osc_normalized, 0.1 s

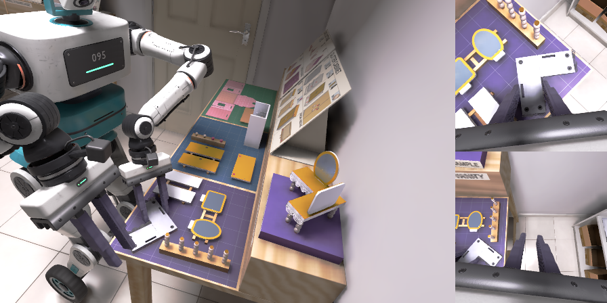R 512 -354 999, 47 4 -88, 4 -100 -2, 26. L 424 -129 817, 31 -15 -94, -44 -90 0, 53. Base. Camera 735 -554 1441, -24 77 -59, 91 40 15

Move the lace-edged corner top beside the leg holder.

[0.000, 0.000, 0.000, 0.000, 0.000, 0.000, 0.60, 0.001, 0.000, 0.000, 0.005, 0.012, 0.000, -0.04, 0.000, 0.000, 0.000]
